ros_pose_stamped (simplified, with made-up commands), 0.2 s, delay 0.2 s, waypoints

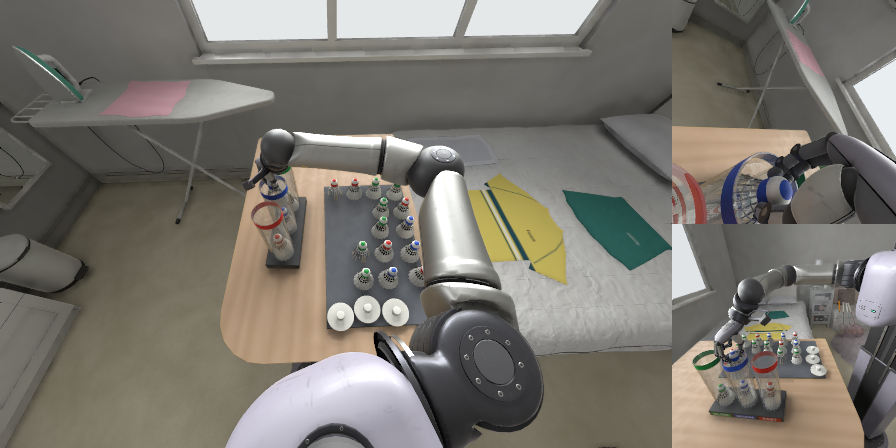R 584 -11 269, 1 0 -100, 96 28 1, 21, tips 13 20 104, 20 53 106, 5 55 105, -9 34 53. Base. Head -21 57. Camera 116 -26 735, 50 -19 -84, -36 -93 0
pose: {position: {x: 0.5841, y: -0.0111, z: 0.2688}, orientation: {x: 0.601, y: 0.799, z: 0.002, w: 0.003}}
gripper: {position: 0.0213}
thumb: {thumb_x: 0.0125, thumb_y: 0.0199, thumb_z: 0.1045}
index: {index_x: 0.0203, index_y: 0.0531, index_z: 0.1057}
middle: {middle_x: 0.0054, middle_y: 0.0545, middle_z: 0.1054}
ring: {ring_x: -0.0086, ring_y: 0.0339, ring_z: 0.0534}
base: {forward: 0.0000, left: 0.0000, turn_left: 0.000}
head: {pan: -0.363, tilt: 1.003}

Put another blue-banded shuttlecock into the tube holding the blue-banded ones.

pose: {position: {x: 0.5844, y: -0.0108, z: 0.2700}, orientation: {x: 0.601, y: 0.799, z: 0.001, w: -0.001}}
gripper: {position: 0.0197}
ring: {ring_x: -0.0086, ring_y: 0.0339, ring_z: 0.0533}
base: {forward: 0.0004, left: 0.0005, turn_left: 0.001}
head: {pan: -0.355, tilt: 1.000}
